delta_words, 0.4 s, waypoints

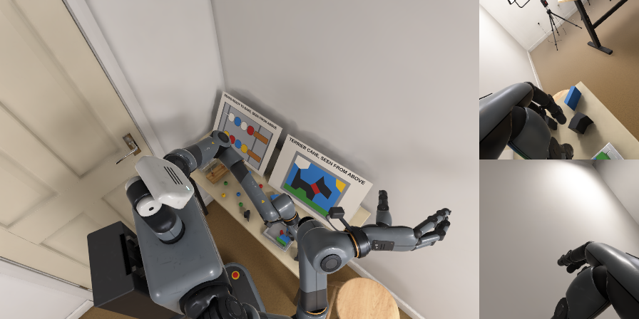R 324 576 265, 64 13 76, 77 -23 -60, 96, tips 17 -13 122, 29 106 123, 6 107 125, -18 107 121. L 137 1162 385, -1 100 1, -67 -1 74, 16, tips 16 -24 123, 25 -69 124, 6 -44 75, -13 -40 67. Base. Camera 1249, -7 81 58, 100 9 0

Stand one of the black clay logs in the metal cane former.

R right 0 tipaway 0 L right 9 down 3 near 27 tipnear 1 ccw 31 open 1t500500500i500501500m500500500r500500500
